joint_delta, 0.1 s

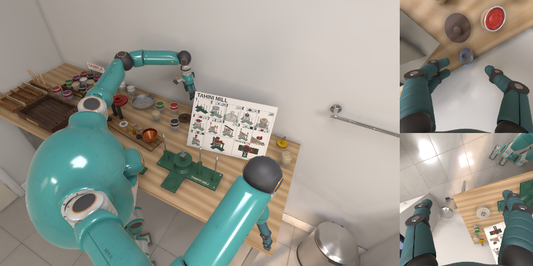R joints 110 90 -66 91 110 -115 -88, 416 -394 345, 0 -1 -100, -49 87 -1, 126, tips 0 -75 146, 12 74 147, -12 74 147. L joints 93 85 -76 82 -83 84 116, 528 458 166, 14 6 -99, -15 99 4, 65, tips 0 44 146, 12 -38 147, -12 -38 147. Torso joints 470. Base. Camera 218 -575 926, 24 66 -71, 95 -32 3

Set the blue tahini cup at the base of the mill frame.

R498499499499499501499500 L473475484461483446546498t500496500i500498500m500498500
